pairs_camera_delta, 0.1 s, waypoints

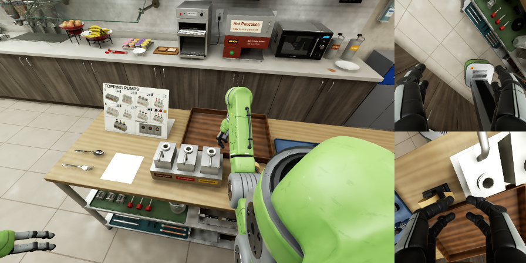R 142 62 785, -1 71 71, -87 -35 34, 22, tips 19 -19 147, 18 19 147, -18 19 147, -18 -18 147. L -511 366 498, 0 71 71, 82 -40 41, 126, tips 18 74 147, 18 -74 147, -18 -74 147, -18 74 147. Base. Head -35 45. Camera 801, 0 -71 -71

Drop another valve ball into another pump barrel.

R: position x=+120 y=+14 z=-14 rotation rx=+0.0 ry=+13.0 rz=+12.2 thumb thumb_x=+0 thumb_y=+0 thumb_z=+0 index index_x=+0 index_y=+0 index_z=+0 middle middle_x=+0 middle_y=+0 middle_z=+0 ring ring_x=+0 ring_y=+0 ring_z=+0 | L: position x=-1 y=+0 z=+0 rotation rx=+0.0 ry=+0.0 rz=+0.1 | base forward=+0 left=+0 turn_left=+0.0 | head pan=+0.2 tilt=+0.1
